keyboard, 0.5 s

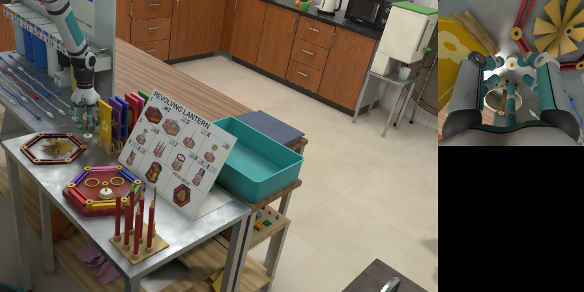R -394 838 1486, 6 100 -6, -69 9 72, 48, tips 0 -33 146, 31 -10 146, 19 26 146, -19 26 146, -31 -10 146. Base. Camera 1715, 7 50 86, 99 -14 0

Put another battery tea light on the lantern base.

> d1 f10 e1
